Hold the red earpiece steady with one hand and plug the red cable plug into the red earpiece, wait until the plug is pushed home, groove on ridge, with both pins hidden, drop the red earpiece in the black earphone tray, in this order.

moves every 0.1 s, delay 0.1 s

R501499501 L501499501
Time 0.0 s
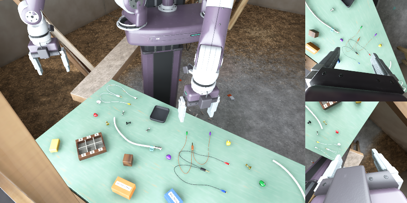C545 R403627416500600500402500480094e440514438 L539637363500600501598500520094e554534414

R501501501 L501501501
R501507501e499508500 L501507501e500508500
R501514502e500516500 L501514501e500516500
R501520502e500522500 L500521502e500521500
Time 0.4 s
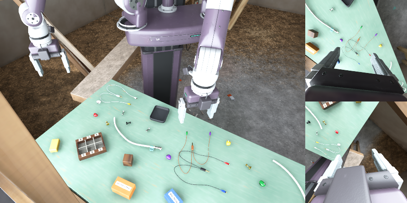C545 R403630416500600500402500480094e439516438 L539639363500600501598499520094e554535414

R500525501e497524499 L500525501e499524499
R500525501e497524498 L501525501e499524499
R501521501e499522499 L501521501e500522500
R501518501e501520500 L501519501e500520501
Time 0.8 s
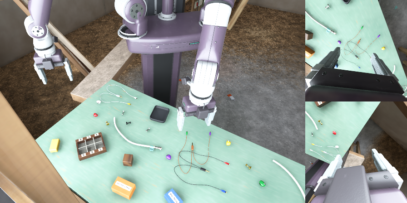C545 R403640416500600500402500480094e439526437 L539650363500600501598499520094e554545413

R501519501e500521500 L501520501e500521500
R501519501e500521500 L501519502e500521500
R501520501e500522500 L500520501e500521500
R501519501e500521500 L500520501e500521500
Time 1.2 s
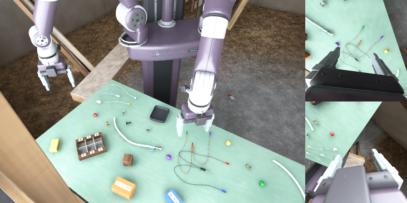C545 R403649416500600500402500480094e439534437 L539658363500600501598500520094e554554413

R500518501e500520500 L501519501e500520500
R501515501e501518501 L501514501e500517502
R501508501e502512502 L501507501e500511502
hold
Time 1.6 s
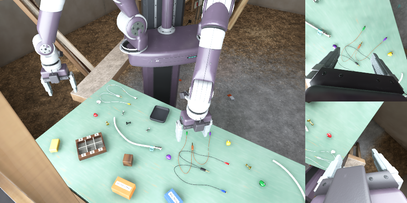C545 R403656416500600500402500480094e439543438 L539666363500600501598499520094e554562413

hold
hold
hold
R503500501500502500487 L500499500499499501500
R518502499498510500500 L499496495492492503500
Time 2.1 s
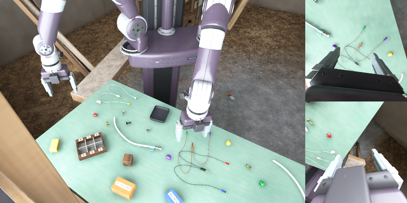C545 R403656416500600500402500480094e440544438 L539666363500600501598499520094e554563414

R534506496497520500479 L497492489485485506495
R542509495496528500500 L496493485479480509500
R542511495495533500500 L496495482476478512500
R536512495495532501500 L495496484477480514500
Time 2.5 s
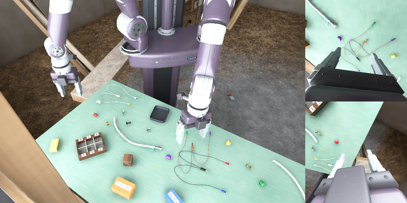C545 R415659414499600496400499505065e445542437 L538664359494598481592512537089e555558417

R531512496496529501500 L496495486480483514500
R529514496496526501500 L497494486481483514496
R528518496497523501500 L497490485479482518500
R525520497497518501500 L495486485478482522500
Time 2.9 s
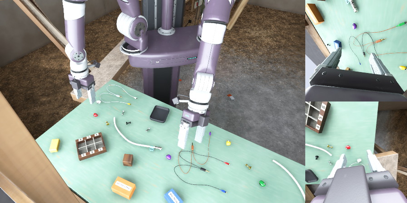C545 R429665412495599491412499547065e450543434 L536663352486586450573543553085e556556420

R518518498498510500500 L497483486477482524500
R511513499499503500500 L499482488477482524497
R505506500 L501482490477482525500
L503481490477482525500
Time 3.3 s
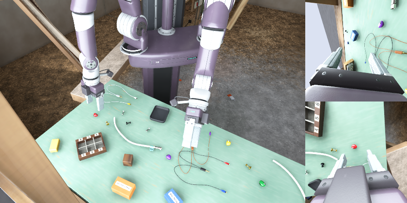C545 R436673411492599490421500562065e453549430 L534656345479559422539579548082e555560420

L507481490477482525500
R501499501 L511481492477482525496
L514483494478482525500
L517484495478481525500
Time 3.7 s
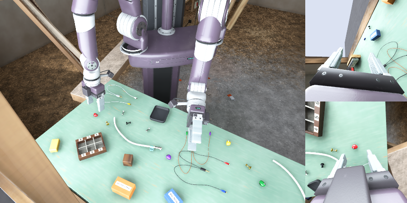C545 R437674411492599490421500561065e453550430 L537648341487524404496597524078e552569418

L520485497478480525500
L522488499479479525496
L525491501480478525500
L527496502483478526500
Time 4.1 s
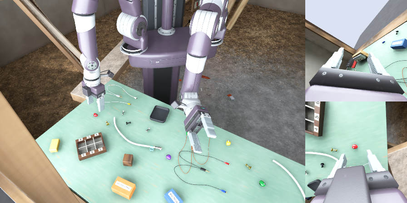C545 R437674411492599490421500561065e453550430 L545642339513493401458590489074e546581416

L527504503489478528500
L528511503494479530495
L527517503497479532500
L526522503498479533497
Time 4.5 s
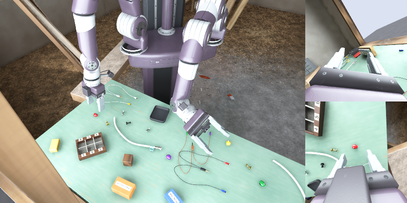C545 R437674411492599490421500561065e453550430 L556643339547489412436564458069e542587416

L525526505498479532500
L524528507498478531496
L522531509498477531500
L519533510497476529496
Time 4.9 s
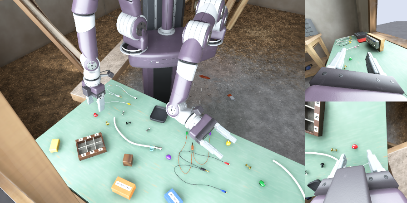C545 R437674411492599490421500561065e453550430 L567654341571513431431530434062e542588415

L516534511497477527500
L512532510497481523496
L509526506498489514500
L507518503
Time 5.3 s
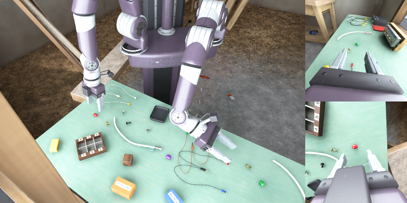C545 R437674411492599490421500561065e453550431 L574668344579540455449502414054e544592412

L504508501
Re499500498 Le504511509
hold
hold
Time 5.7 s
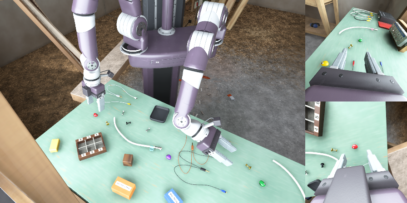C545 R437674411492599490421500561065e453550430 L575673345579544457452500412054e546596412

hold
hold
hold
R501499502 L501499502
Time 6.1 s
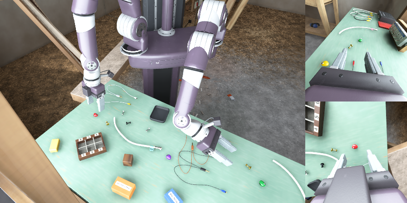C545 R437674411492599490421500561065e453550430 L575673345579544457452500412054e547597413

hold
hold
hold
R500506497500500500475 L500506501500500500468
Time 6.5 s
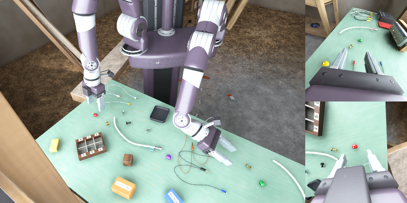C545 R437674411492599490421500561065e454550431 L575673345579544457452500412054e547597413

R499513494500500500469 L500514501500499500462
R499518496 L500518501
R500519499 L500516501
R501515501 L500513502
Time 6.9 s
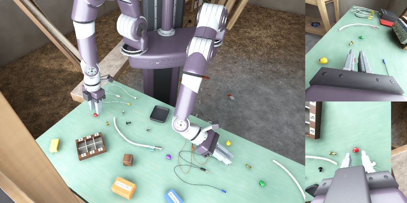C545 R436680409493599491421500561034e452555428 L575679345580544458453500412016e546602413

R501511501 L501510502
R501508501 L501507502
R501506501500501500500 L500505501
L500503501
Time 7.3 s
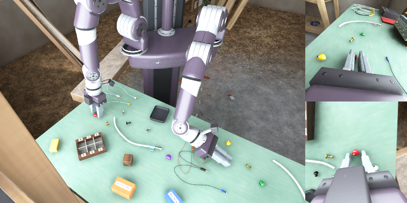C545 R436685409493599490421500561033e452561428 L575683345579544458453500412016e546606413

hold
hold
R500501501
R500500501500500500467 L501500501500501501484
R500499501
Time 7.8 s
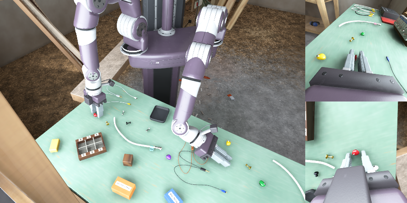C545 R436685409493599491421500562033e452561428 L575683345580543458453500412016e546607413

L501500500500500501500
hold
R501499500
hold
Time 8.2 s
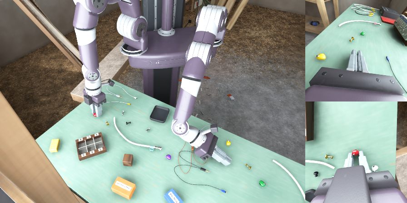C545 R436685409493599491421500562020e452561428 L575683345579544457453500412005e546607413

hold
R501482498 L499491492500505500500
R502465493500497501500 L497484482500512500500
R510460484500484500500 L492484470500520500500
R518466475500470499500 L486489462500526500500
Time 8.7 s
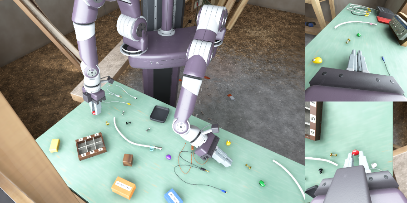C545 R436678407492599490420500561020e452553427 L574680341576544451446500416005e547603413

R523476471500462499500 L481491458499528501500
R525485471500460500500 L478493457499527501500
R525490473500460500500 L475494458499524500500
R525492476499460499500 L472495460500522500500
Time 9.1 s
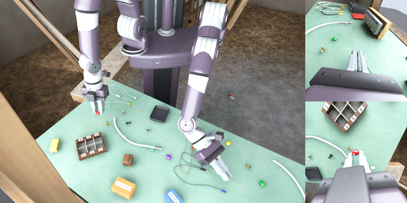C545 R445668396497599488401499515020e459546425 L567677324553544427419500441005e551601412

R525494479499459499500 L470495467500520501500
R525495480500459499500 L469494476499518501500
R525496482500460499500 L468493490499516501500
R524497483500460499500 L468493504500514500500
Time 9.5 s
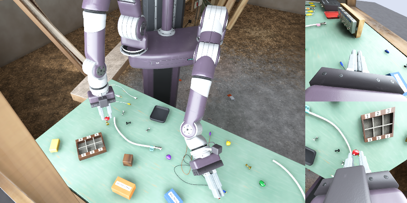C545 R457665385505599490413499451020e466547422 L553675309528544415405500469005e552605411

R524497484499460499500 L469491518500511500500
R524497484499460499500 L470491528499509501500
R524498485500460499500 L472493535500507501500
R523498485500460500500 L476494539500506500500
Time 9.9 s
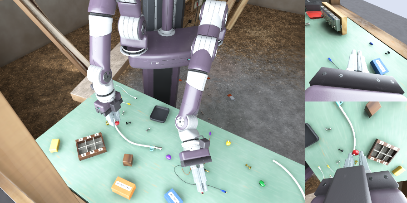C545 R465664379510599494448500415020e469549419 L541672316515544411402500483005e549599415

R523498485499460500500 L481495541500505500500
R524498486499460499500 L484496543500504500500
R525499486500460499500 L486497544500503500500
R524500486500460499500 L488497544500503500500
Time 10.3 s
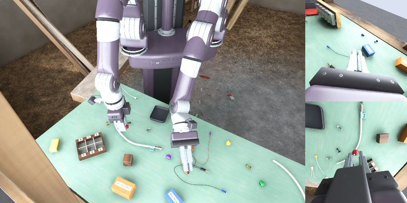C545 R475664372512599501504500400020e474552414 L532670333508544410400500491005e546590424

R524500486499461499500 L488497544500503500500
R526500486499461500500 L488497544500503500500
R527500486500461500500 L487497544500503500500
R528500486500461499500 L487498543500502500500
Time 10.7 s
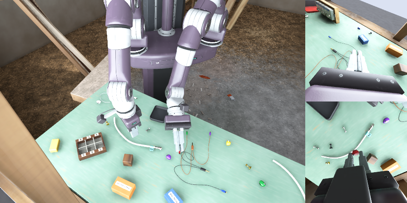C545 R485664366509599507559500419020e481556408 L527669351504544410400500496005e543584433

R530501485499461499500 L488498540500502500500
R533503485499460499500 L489498536
R540504486500461500500 L491498528499501500500
R544506488500464500500 L494499520
